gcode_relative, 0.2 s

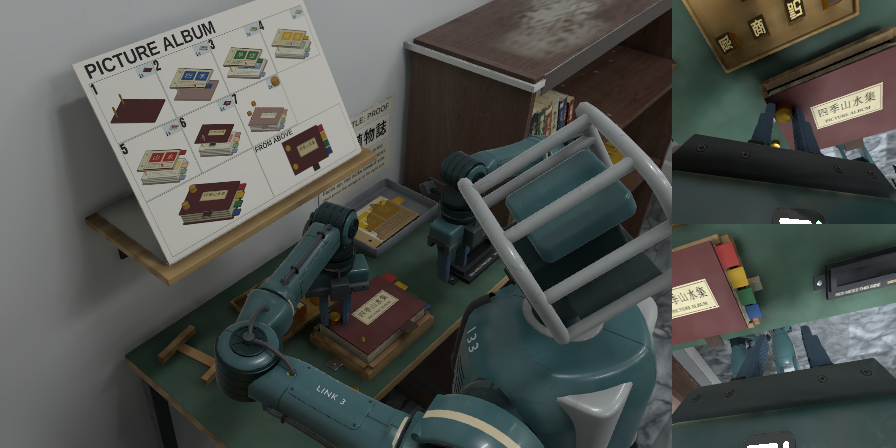R 277 -243 112, -1 0 -100, -17 -99 1, 46. L 412 -48 74, 0 1 -100, -72 -70 0, 26. Base. Camera -75 708 970, 43 -67 -61, -84 -54 0

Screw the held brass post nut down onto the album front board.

T2 G91 G1 X-0.1 Y0.1 Z0.4 A0.0 B0.1 C13.9 S31.6
